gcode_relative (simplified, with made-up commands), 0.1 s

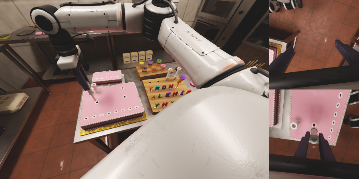R 522 -66 232, 0 0 -100, -91 42 0, 27. L 360 360 327, 0 1 -100, 0 100 1, 128. Base. Head -39 48. Camera 131 -50 552, 52 -42 -75, -63 -78 0

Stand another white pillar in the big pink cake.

T1 G91 G1 X-0.2 Y-0.9 Z-3.1 A0.0 B0.0 C0.0 S23.1
